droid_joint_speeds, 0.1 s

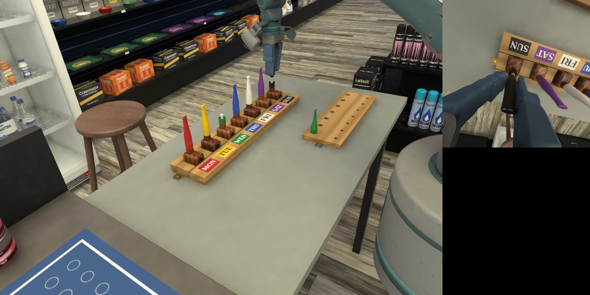R joints 12 60 54 1 67 -29, 747 -153 126, 0 2 -100, -29 96 2, 19. Torso joints 248. Base. Camera -75 642 559, 69 -47 -55, -60 -80 -8

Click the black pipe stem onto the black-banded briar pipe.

[0.01, -0.01, 0.03, 0.05, -0.01, -0.03, 0.99, 0.000, 0.000, 0.000, 0.00]
